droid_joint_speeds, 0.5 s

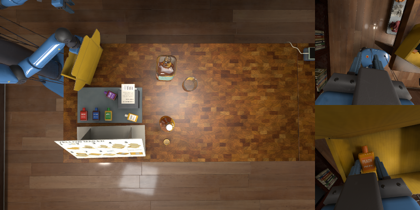R joints -37 4 101 -7 -100 53, 416 -1 31, 14 -5 -99, -32 -95 1, 44. L joints 1 -15 136 1 -110 -1, 360 219 122, 20 -1 -98, 0 -100 1, 35. Torso joints 802. Base. Camera 845 -337 1175, 1 2 -100, 100 2 1

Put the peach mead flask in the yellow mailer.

[-0.01, -0.01, -0.04, -0.01, 0.05, 0.01, 0.37, 0.00, 0.00, 0.00, 0.00, 0.00, 0.00, 0.63, 0.000, 0.000, 0.000, 0.000]
